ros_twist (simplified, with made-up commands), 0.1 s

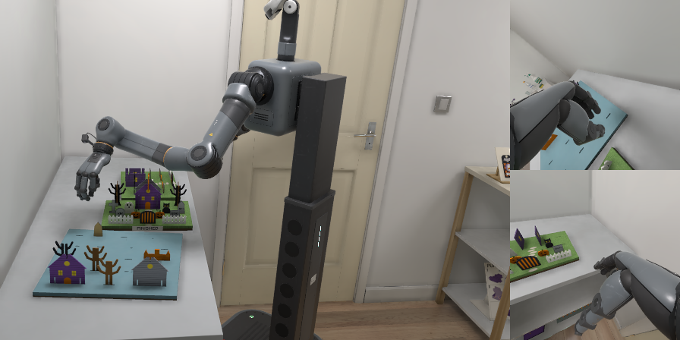R 430 -110 78, -10 52 -85, 99 2 -10, 96, tips 17 -13 122, 29 106 123, 6 107 125, -18 107 121. L 390 600 130, -2 3 -100, 31 -95 -4, 21, tips 17 -28 123, 25 -66 124, 6 -66 124, -13 -40 66. Base. Camera -811 1639 764, 47 -82 -32, -85 -52 9

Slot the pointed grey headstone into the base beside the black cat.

right_twist: {linear: {x: 0.000, y: 0.000, z: 0.000}, angular: {x: 0.00, y: 0.00, z: 0.00}}
right_gripper: {position: 0.096}
right_thumb: {thumb_x: 0.000, thumb_y: 0.000, thumb_z: 0.000}
right_index: {index_x: 0.000, index_y: 0.000, index_z: 0.000}
right_middle: {middle_x: 0.000, middle_y: 0.000, middle_z: 0.000}
right_ring: {ring_x: 0.000, ring_y: 0.000, ring_z: 0.000}
left_twist: {linear: {x: -0.128, y: 0.043, z: -0.031}, angular: {x: -0.01, y: -0.03, z: 0.68}}
left_gripper: {position: 0.021}
left_thumb: {thumb_x: 0.000, thumb_y: 0.000, thumb_z: 0.000}
left_index: {index_x: 0.000, index_y: 0.000, index_z: 0.000}
left_middle: {middle_x: 0.000, middle_y: 0.000, middle_z: 0.000}
left_ring: {ring_x: 0.000, ring_y: 0.000, ring_z: 0.000}
cmd_vel: {linear: {x: 0.000, y: 0.000}, angular: {z: 0.00}}
